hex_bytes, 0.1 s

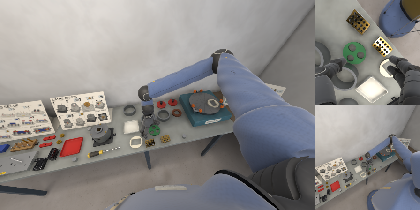R -59 738 438, 1 100 1, -57 1 -82, 117, tips 0 -70 177, 15 69 178, -15 69 178. Base. Head -12 46. Camera 847, 0 72 69, 100 0 0

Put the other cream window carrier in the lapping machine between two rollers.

7758FA8638008008003AB800800800800800800800800800800800800800800
